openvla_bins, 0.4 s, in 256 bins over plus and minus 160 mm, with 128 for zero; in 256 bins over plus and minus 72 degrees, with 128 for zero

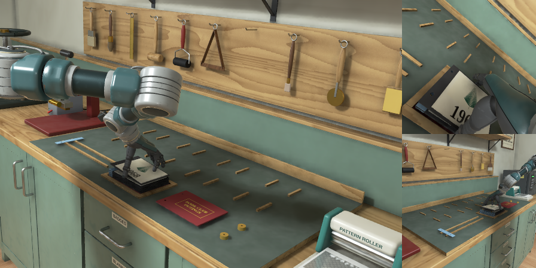R -201 116 1391, -12 94 31, 65 -16 74, 96, tips 12 -12 123, 24 127 113, 3 113 126, -15 127 112, -27 75 110. Base. Camera 612, 6 -95 -31

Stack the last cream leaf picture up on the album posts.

129 114 123 128 128 128 255 128 128 128 128 128 128 128 128 128 128 128 128 128 128 128 128 128 128
